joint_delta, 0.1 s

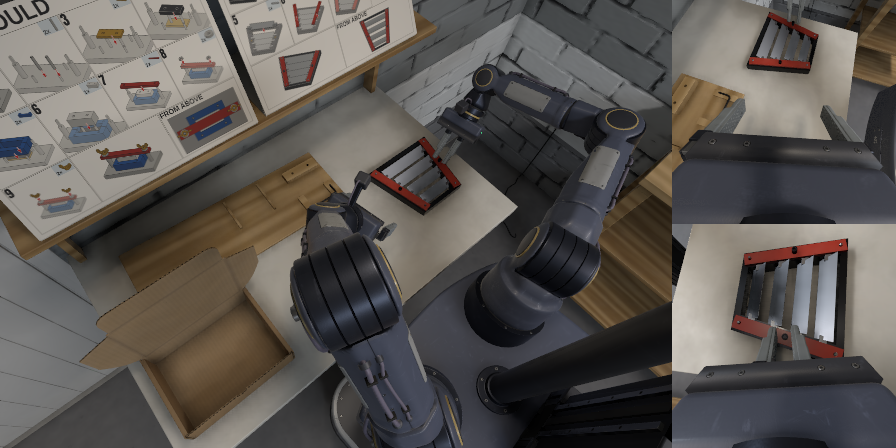R joints 77 66 72 77 -44 86 -103, 423 -409 865, -6 62 -78, 100 9 0, 20. L joints -29 34 -9 116 61 29 65, 399 -74 978, 9 -70 -71, -99 -12 0, 110. Torso joints 527. Base. Camera 146 322 1755, 32 -36 -88, -70 -71 4

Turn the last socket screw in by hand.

R448488487496436547411500 L500500500500500500501500 B500500500
